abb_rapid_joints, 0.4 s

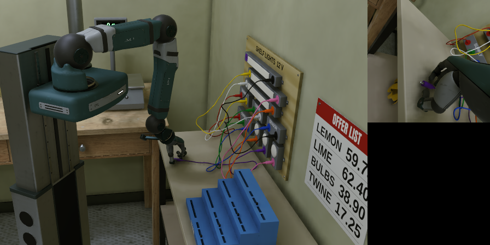R joints -63 78 114 -51 -21, 248 379 -2, 22 -4 -97, 17 98 0, 15, tips 17 26 106, 18 68 108, 6 44 74. Torso joints 901. Base. Camera 879 -1002 854, -37 83 -41, 91 41 2
MoveAbsJ [-63.4,77.8,113.8,-50.5,-21.0], vmax, fine, tool0;
g_MoveTo 14.9;
Set_thumb [17.1,26.1,106.4];
Set_index [17.5,68.4,107.9];
Set_middle [6.1,43.7,74.2];
Set_torso [900.7];
Set_base [0.0,0.0,0.0];

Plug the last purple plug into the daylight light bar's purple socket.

g_MoveTo 7.4;
Set_thumb [17.1,31.1,106.4];
Set_index [18.0,61.4,108.0];
Set_middle [6.6,44.0,74.7];
